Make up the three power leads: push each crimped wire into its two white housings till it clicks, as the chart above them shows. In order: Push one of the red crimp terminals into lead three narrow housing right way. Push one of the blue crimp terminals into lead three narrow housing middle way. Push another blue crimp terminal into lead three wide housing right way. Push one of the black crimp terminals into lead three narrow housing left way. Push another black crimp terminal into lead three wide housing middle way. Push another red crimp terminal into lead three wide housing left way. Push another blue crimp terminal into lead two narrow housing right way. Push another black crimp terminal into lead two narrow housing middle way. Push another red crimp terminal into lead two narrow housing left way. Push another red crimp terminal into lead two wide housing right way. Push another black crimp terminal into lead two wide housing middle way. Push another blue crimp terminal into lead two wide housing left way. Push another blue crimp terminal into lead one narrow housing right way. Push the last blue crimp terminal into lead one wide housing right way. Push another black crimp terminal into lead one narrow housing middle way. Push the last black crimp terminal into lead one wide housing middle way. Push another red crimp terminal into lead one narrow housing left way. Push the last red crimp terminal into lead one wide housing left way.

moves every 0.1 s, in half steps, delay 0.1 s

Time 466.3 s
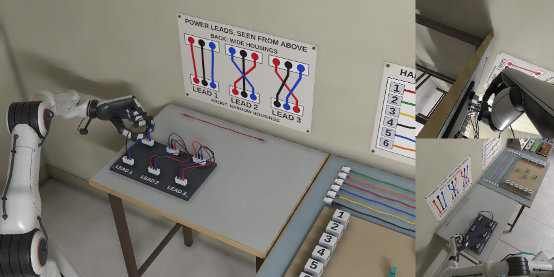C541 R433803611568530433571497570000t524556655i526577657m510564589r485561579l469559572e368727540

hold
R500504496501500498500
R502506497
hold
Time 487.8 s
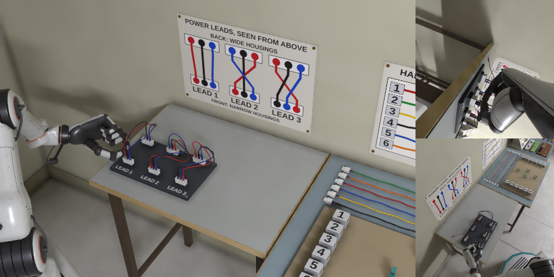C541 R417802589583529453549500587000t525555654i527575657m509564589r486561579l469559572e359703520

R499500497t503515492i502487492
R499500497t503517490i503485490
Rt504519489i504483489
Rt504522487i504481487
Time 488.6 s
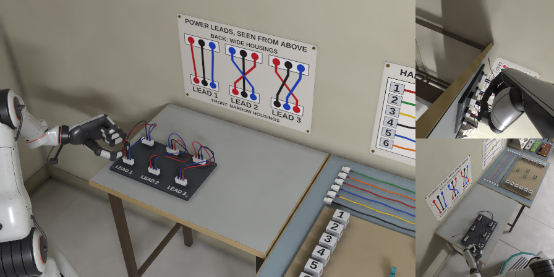C541 R417802589583529453549500587000t525555654i527575657m509564589r486561579l469559572e359703520

R500504500
R498506499503500499500
R499506497504500498500
R499502495504500498500
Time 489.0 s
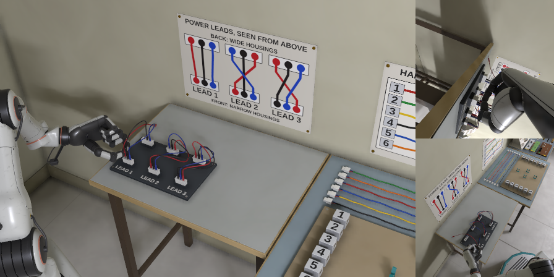C541 R417803589584529454549498587000t525555655i527574657m509564589r486561579l469559572e359703520

R499502495504500498500
R499504497
R498506499503500499500
R500506500
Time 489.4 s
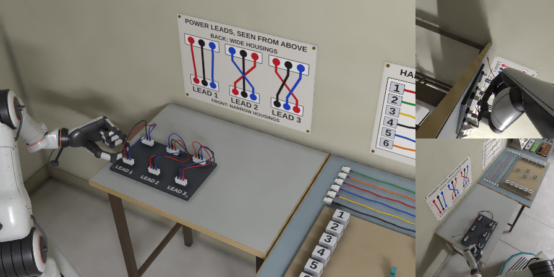C541 R417803589584529454549495587000t525556655i527575657m509564589r486561579l469559572e359703520

R503506499
R501508498
R498508496t505522486
R499508495
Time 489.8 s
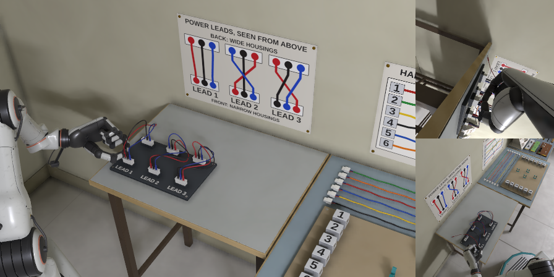C541 R417804589584529454549495587000t523556654i527575657m509564589r486561579l469559572e359704521

R499508495
R500510496
R499510497
R501510498
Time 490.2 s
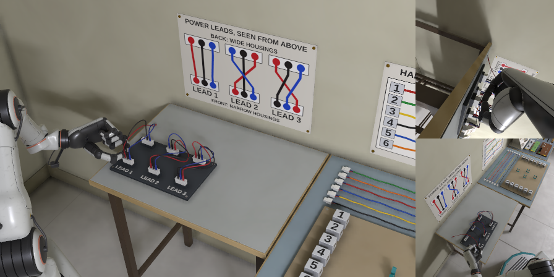C541 R417804589584530455549495587000t523556654i527575657m509564589r486561579l469559572e359704521

R501506498
hold
R499506497
R499506495
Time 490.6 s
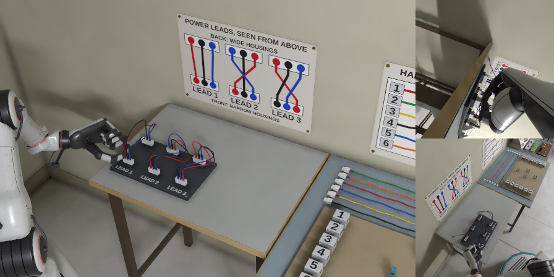C541 R417805589584529454549495587000t523556654i527575657m509564589r486561579l469559572e359704522

R499508495
hold
R499510497t507522486
hold
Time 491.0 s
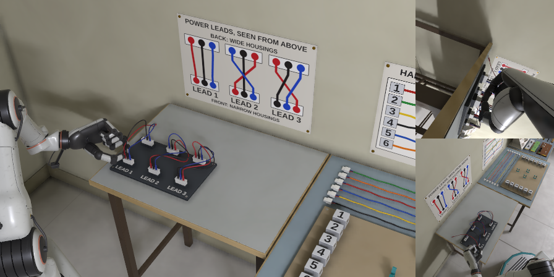C541 R417805589584530455549494587000t523556654i527575657m509564589r486561579l469559572e359704521

Rt505521487i504479485
hold
hold
hold
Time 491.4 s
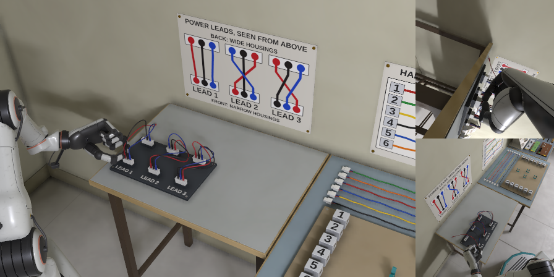C541 R417805589584530455549495587000t522556654i527575657m509564589r486561579l469559572e359704522

R500506496t504516491i503483489
Rt502506497i501494497
R500504496t500499500i499500500
Rt500498500i499501500
R500500496t500497500i500502500
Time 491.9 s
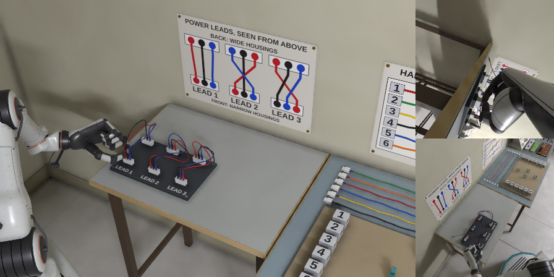C541 R417805589584530455549495587000t521556654i526575657m509564589r486561579l469559572e359705522

Rt500497500i500503500
R501496498t500494500i499508500m500499502r500499502l500499502
Rt502494500i499511499m500499508l500500504
R497496501t502496500i499508499m500497511r500497508l501497507
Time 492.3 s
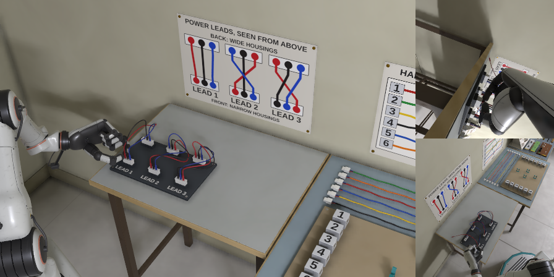C541 R417805589584529454549495587000t522552654i526580657m509564589r486561580l469559573e359704522

R492494502i500502500m499498510r500498505l501498504
R483484509t501500500m499500508r500496506l501498507
R478472517502502501500m500500503r500497505l501499506
R476460532509508505500m500501503l501498504
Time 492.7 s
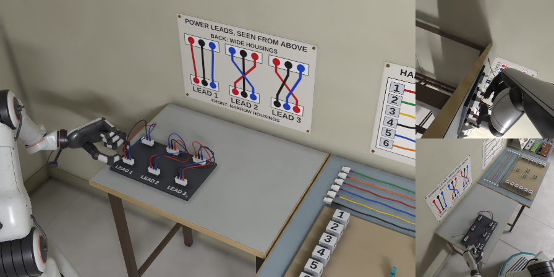C541 R415804590584529455549495587005t524548654i525587657m509561602r486558587l469556580e358704521

R477454547515516509500r500500503l500500502
R485454556524526514500r500501502l500500501
R496460561533532520500
R505464559537534520500m500500501r500501502
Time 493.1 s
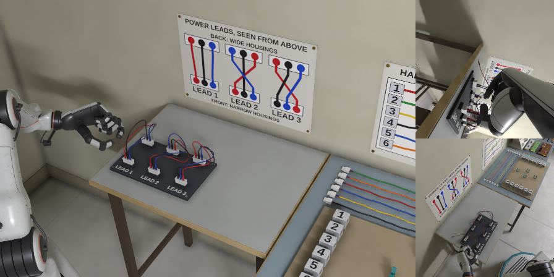C541 R410795600576540449560489579005t524548654i526586657m509562605r486556592l469556585e357706523

R509470555537534520500
R516474551537534520500
R522476548537534520500
R527480544537534520500
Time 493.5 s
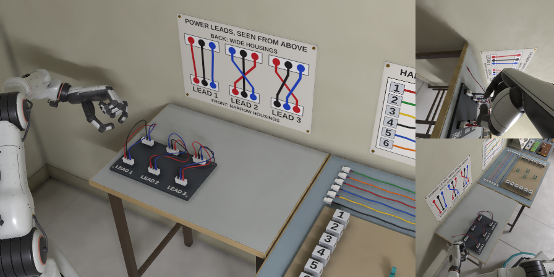C541 R410790612553566446581481556005t524548654i526586657m509561605r486557594l470555585e361712529

R530484544537534520500
R535486542536532522500
R541488541536534522500
R548494540537534520500
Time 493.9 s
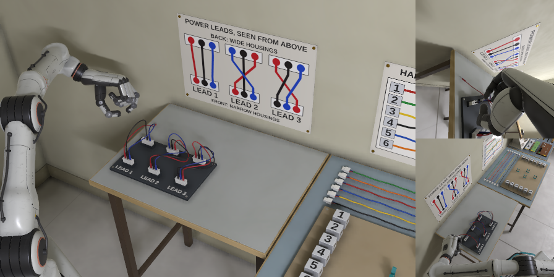C541 R415788623527586456595484527005t524548654i526586657m509561605r486557594l470555585e368719535

R554504539537534520500
R563514535534532518500
R569526532530526516500
R563532524518514509500
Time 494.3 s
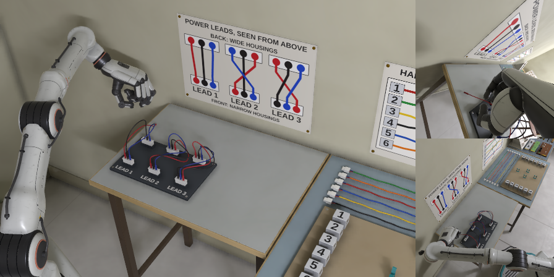C541 R426790633504597476600495498005t524548654i526586657m509561605r486557594l470555585e377728541

R550526514508504502500
R527516505
hold
hold
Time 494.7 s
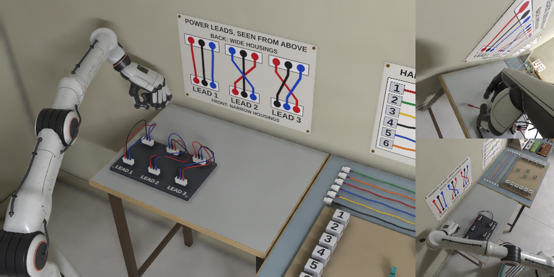C541 R436796637498599484600501491005t524548654i526586657m509562605r486557594l470555585e384736544

hold
hold
hold
hold
R500518500501496498500
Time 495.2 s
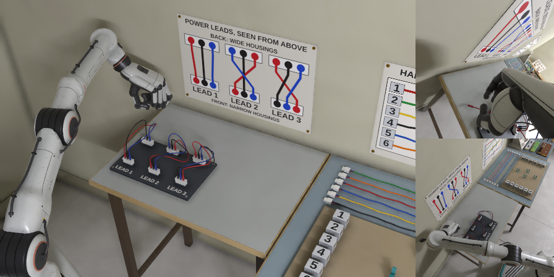C541 R436796638498599484600500492005t524548654i526586657m509562605r486557594l470555585e384736543

R503542502501490498500
R503558502501488498500
R503560499501488498500
R500552496503492499500
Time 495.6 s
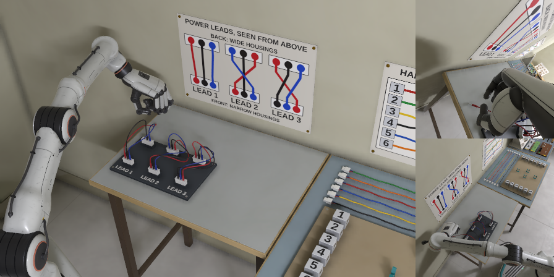C541 R437804638500599484600499497005t524548654i526586657m509562605r486557594l470555585e384733542

R501538494
R501520494
R500508496
R499502497
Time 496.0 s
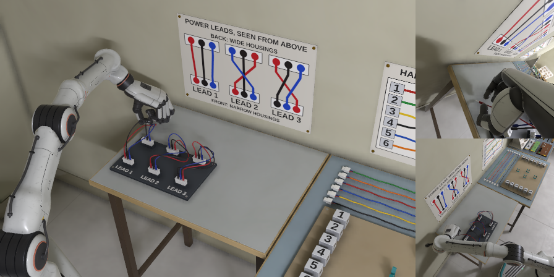C541 R437813638501599485600499501005t524548654i526586657m509562605r486557594l470555585e384732542

R499500497
R499500497
hold
hold
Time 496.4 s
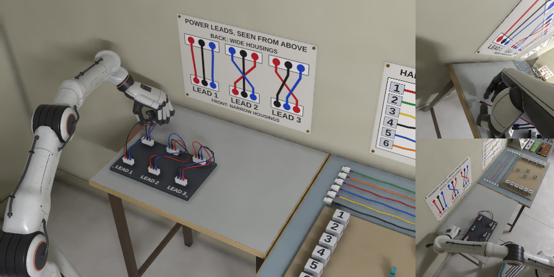C541 R437814638501599485600499501005t524548654i526586657m509562605r486557594l470555585e384731541

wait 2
Rt500504501i500495500
R500498496
Rt500504500i500495500
Rt500504500i500495500
Ri500494500
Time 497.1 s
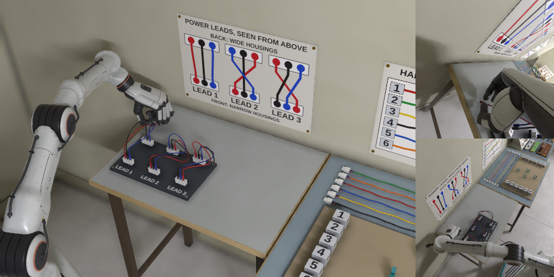C541 R437814637501599485600499501000t524552655i526582657m509561605r486557594l470555585e384731541

Rt501503500i501494500
Rt501504499i501495499
hold
Rt500500499i500499499
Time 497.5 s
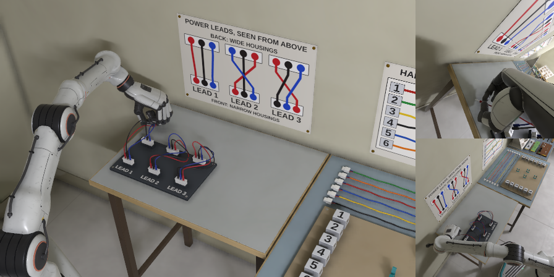C541 R437814637501599485600499501000t525555655i526576657m509561605r486557594l470555585e384731541

Rt500502498i500496498m500500499r499501499l501500499
Rt501505497i501493496m500500496r500500496l501500496
Rt501508496i502492495m500499495r500500496
Ri502492496m500500495r500500496l501501496
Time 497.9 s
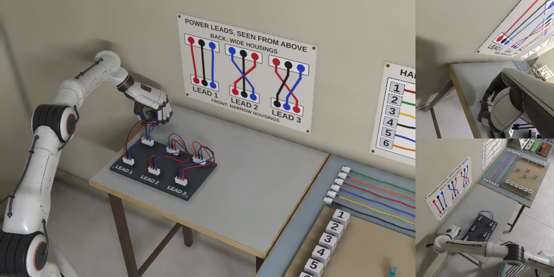C541 R437814637501599485600499501000t524555654i526575657m509561604r486557592l470556583e384731541

Rt501507497i501493497m500500495r500500496l501501496
Rt500504498i500496498m500500495r500500496
Rm500500496r500501496l500501497
R499486497t501506497i501495497m500500496r500501496l500501497
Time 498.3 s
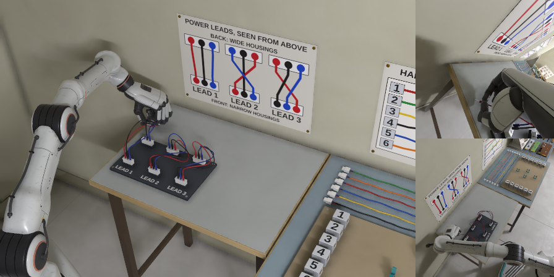C541 R437814637501599485600499501000t524555655i527575657m509561597r486557587l470557578e384731541

R497470493t501507497m500500496r499501496l500501497
R495450490i501494497m500501496r499501497l500501497
R493438484498498499500m500501497r499501497l500501497
R489422479489492496500m500502498r500502498l500501498
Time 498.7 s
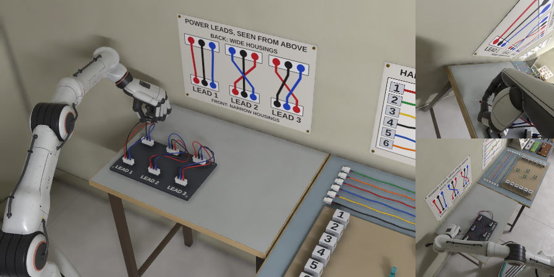C541 R437809637501599485600499501000t524555655i527575657m509562592r486558582l469558574e383728540

R485410475476484490500t501507496i501494496m500502498
R480406472466476487500t501509495i501492495r500502499
R477406468458472484500t502510495i502491495r499502499
R477414465455470482500t502512494i502490494
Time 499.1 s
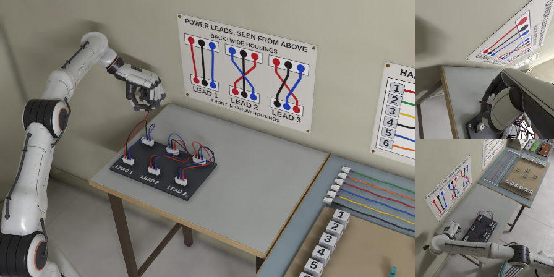C541 R434790631510595471599494513000t524555655i526575657m509564589r486560580l469559573e380723538

R475422464455470482500t502513493i502488493
R471426462455470482500t502514492i503487492
R471434459453470481500
R474476461453470481500
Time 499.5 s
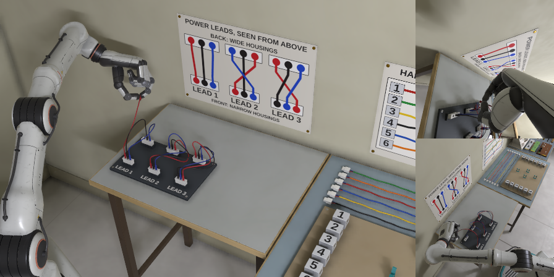C541 R430772623531580448592489538000t525555655i527575657m509564589r485561579l469559572e373720536

R481526465455470482500
R495572481455470482500t502511495i496489494
R506598494457472482500i496490494
R513604498468478488500t502512495
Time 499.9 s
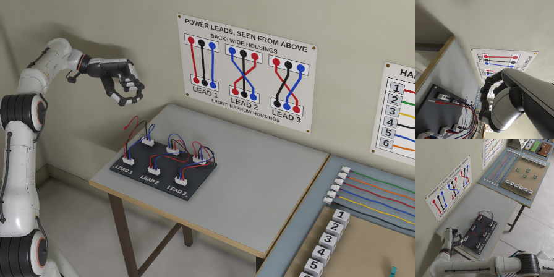C541 R427773616554553435579494561000t524558653i534571655m509564589r485561579l469559572e368716533

R513594494481486493500
R513574489492492498500i500488493
R512556488
R505528491t503508497i500492495m500501497r500502497l500501498
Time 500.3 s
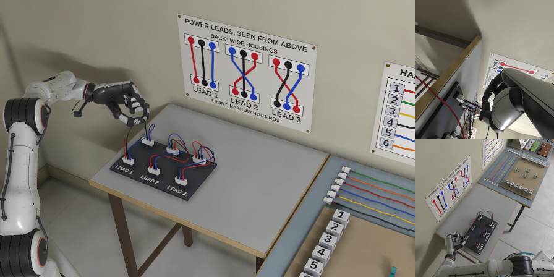C541 R431793615565537434571501570000t522559653i528572656m509564589r485561579l469559572e368722538

R500508496502500501500t502503499i498497498m500501496r500501497l500501497
Rt502499500i498501499m500501498r500502498l500501498
Rt502499500i500501499m500499504r500499503l501499503
Rt502499500m500498507r500498505l501498505
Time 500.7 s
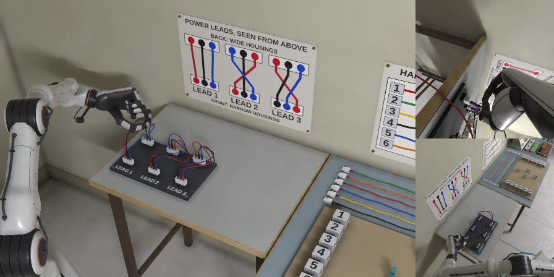C541 R432797614565538434571500571000t522558653i527574657m509565585r486562577l468560570e368723538

Rm500498508r500498506l501498505
Rr500499504l501498504
Rm500499503r500499503
Rm500499502
